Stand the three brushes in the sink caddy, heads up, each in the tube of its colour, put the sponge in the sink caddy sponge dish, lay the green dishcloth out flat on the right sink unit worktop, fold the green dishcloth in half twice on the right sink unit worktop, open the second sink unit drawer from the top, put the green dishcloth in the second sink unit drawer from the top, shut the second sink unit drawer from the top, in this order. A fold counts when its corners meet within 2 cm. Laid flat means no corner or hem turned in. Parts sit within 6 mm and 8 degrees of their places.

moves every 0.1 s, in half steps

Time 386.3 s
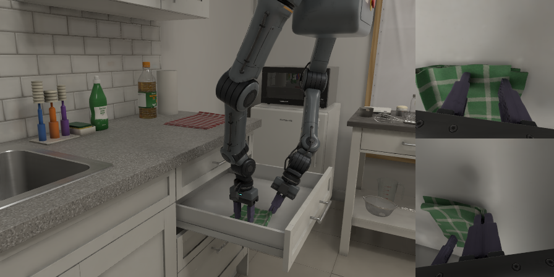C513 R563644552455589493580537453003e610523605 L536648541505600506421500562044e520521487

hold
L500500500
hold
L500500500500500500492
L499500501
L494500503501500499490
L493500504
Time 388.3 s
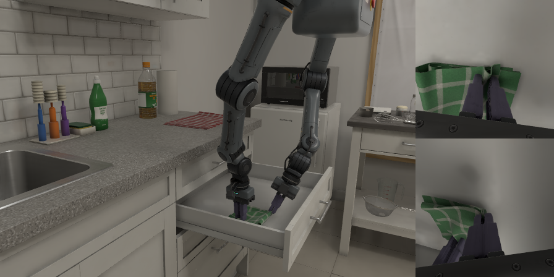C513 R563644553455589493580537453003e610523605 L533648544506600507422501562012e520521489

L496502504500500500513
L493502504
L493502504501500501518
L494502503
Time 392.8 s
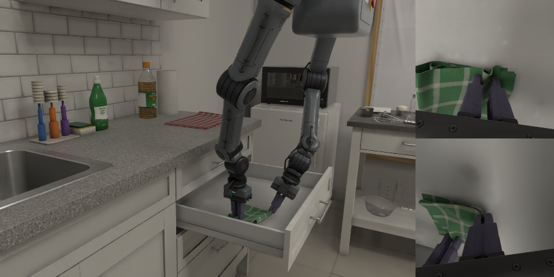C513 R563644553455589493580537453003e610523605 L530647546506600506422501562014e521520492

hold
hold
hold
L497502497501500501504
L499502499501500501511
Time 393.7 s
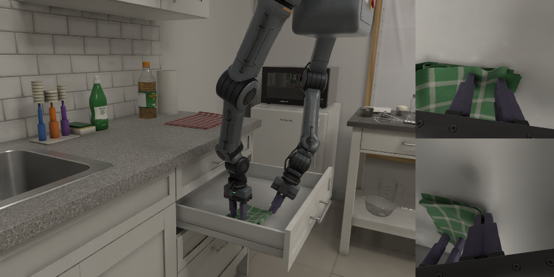C513 R563644553455589493580537453003e610523605 L531648546506600507421500562038e521520491

L507502493
L507502493
L506502494
hold
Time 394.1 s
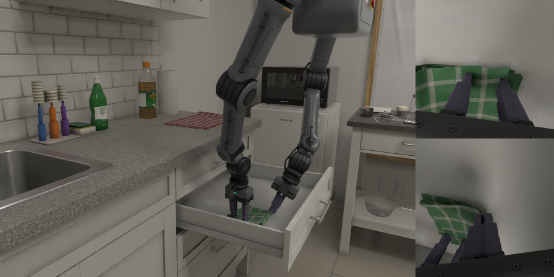C513 R563644553455589493580537453003e610523605 L532648545505600507421500562040e520521490

L501494499
L501484499
L503472497
L504464496500500500506
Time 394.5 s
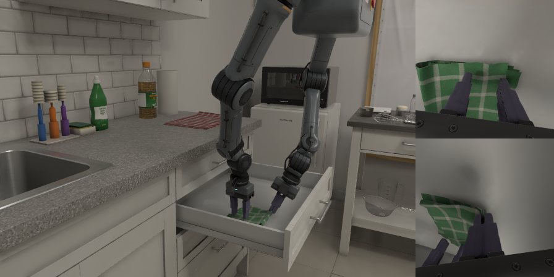C513 R563644553455589493580537453003e610523605 L532643544506600507421500562040e517520487

L507474493
L511486492
L521490488e492498486
L526488483
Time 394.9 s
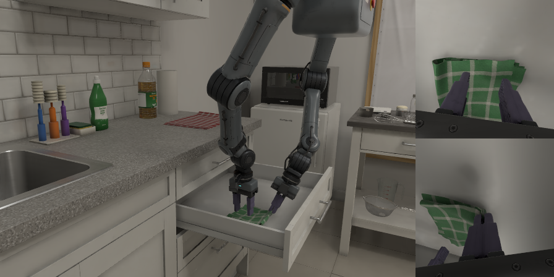C513 R563644553455589493580537453003e610523605 L536639541505600507421500562046e514519481

L520488486
L513492490
L507496496
hold
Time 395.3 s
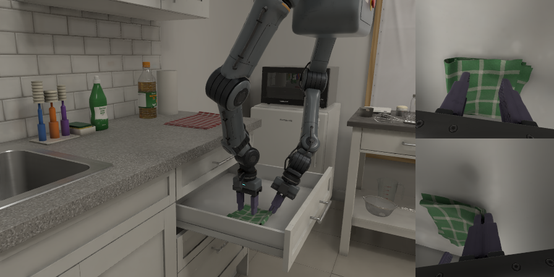C513 R563644553455589493580537453003e610523605 L538638540505600507421500562046e513519479

hold
hold
L503510500
L503520500
L503528500
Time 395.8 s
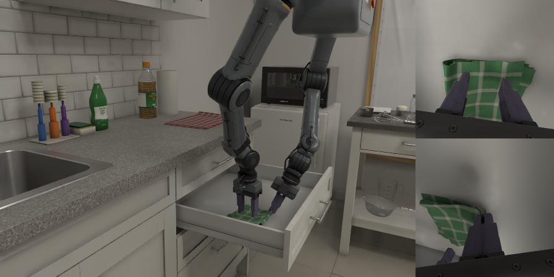C513 R563644553455589493580537453003e610523605 L539641540506600507421500562046e515520480

L500532500
L500528500
L500522500
L500516500
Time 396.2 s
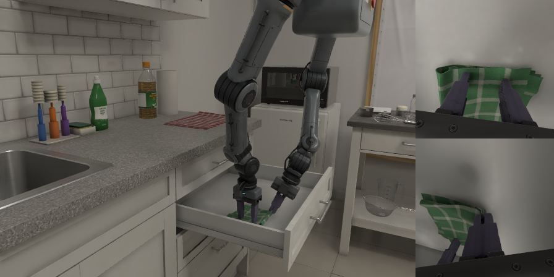C513 R563644553455589493580537453003e610523605 L539647540506600507421500562046e519521484

L500510500
hold
L500500500500500503494
L499500501
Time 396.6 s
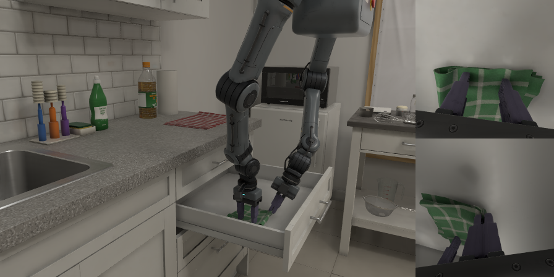C513 R563644553455589493580537453003e610523605 L539647540505600507422499562046e520522485

L497500503500500500490
L494500506
L493500504500500500490
L496500504500500500490
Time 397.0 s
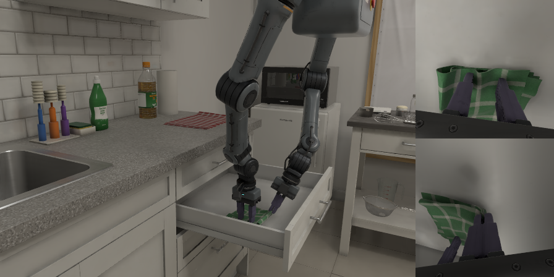C513 R563644553455589493580537453003e610523605 L537647541505600507422499562030e520522486

L497500503
hold
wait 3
L499500501500502500504
L497500503500502500507
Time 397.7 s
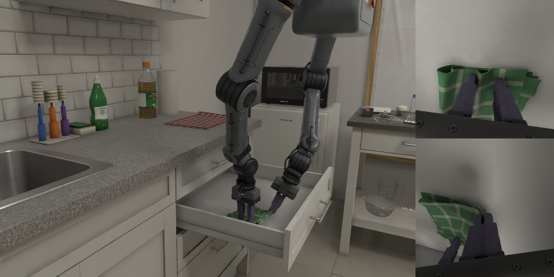C513 R563644553455589493580537453003e610523605 L537647541505600507422499562029e520521486

L496500504500504500500
L497500503500504500511
L497500503500504500500
L497500503500504500500
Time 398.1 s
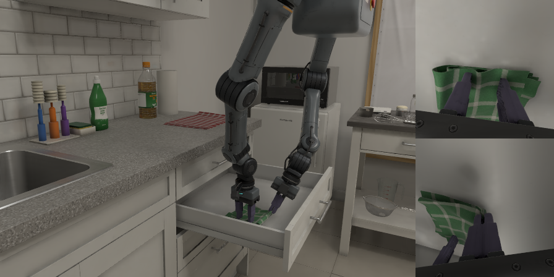C513 R563644553455589493580537453003e610523605 L536647542505600507424500565040e520521487

hold
hold
hold
L501502501500502500500
L500504500
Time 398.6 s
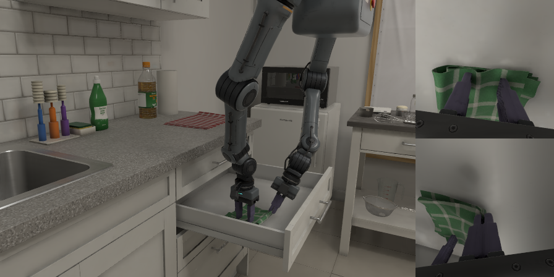C513 R563644553455589493580537453003e610523605 L536647542505600507425500566040e520521488

R501500499501498499500 L503504497501498499500
R503502497501494499500 L506502492501494499500
R507502496501490499500 L510502485500490500500
R511502495503486497500 L516502479500486500500
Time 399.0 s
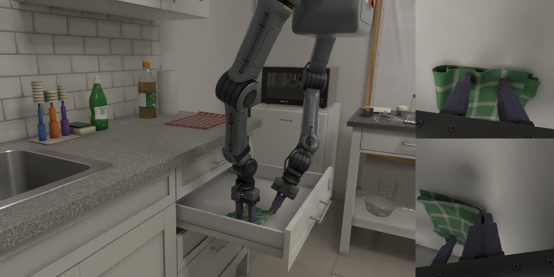C513 R564645552456589492583537457003e610523605 L537648541505600508422499563040e520522486

R513500493504484496500 L522502476500482500500
R510500493504484496500 L523502472500480500500
R511502495503484494500 L522502473500482500500
R513502493503484494500 L522502476500484500500
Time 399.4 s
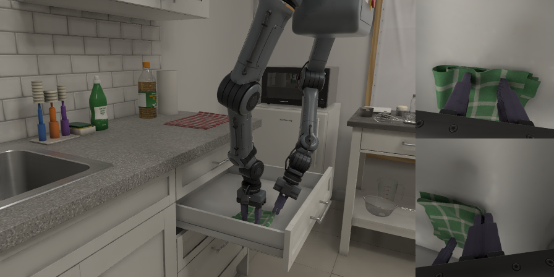C513 R567645551461591489589534470003e608522606 L542648535504600508414499550040e521523477

R511500495504486496500 L519502482499486499500
R504500496503490497500 L514502486499490499503
R503500497 L509502492500494500500
L506502494500498500506
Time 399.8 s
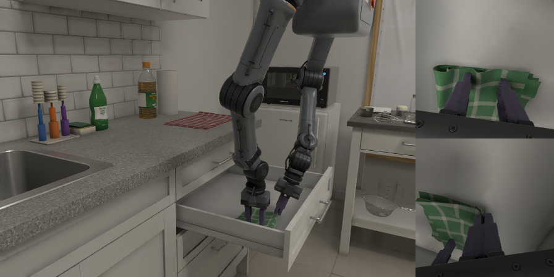C513 R568645550463592488591533476003e607522607 L545648533504600508410500545040e522524475

hold
R500500500500500500515 L504502496
hold
hold
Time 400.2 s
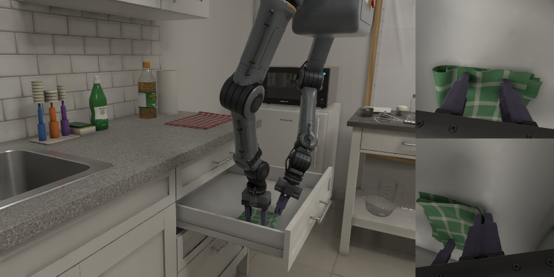C513 R568645550463592488591533476003e607522607 L545648533504600508410500545046e522524475

hold
hold
hold
R503500500
R507496499
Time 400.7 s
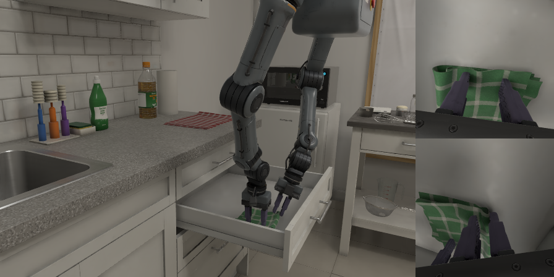C513 R568645550463592488591533476018e607522607 L545648533504600508410500545046e522524475

R513486496
R521466493
R527448493501504499509e509484538
R533430493504510496500 Le496498504
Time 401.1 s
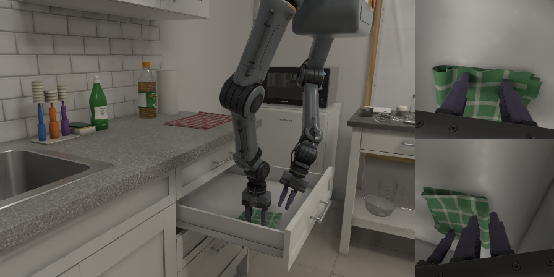C513 R573636549464593490591533474018e609520612 L545648533504600508410500545046e522524475

R536420491507514493500
R547420488510520490500 L501496499
R555424485513526487500 L501488499
R565432484514528489500 L499480499
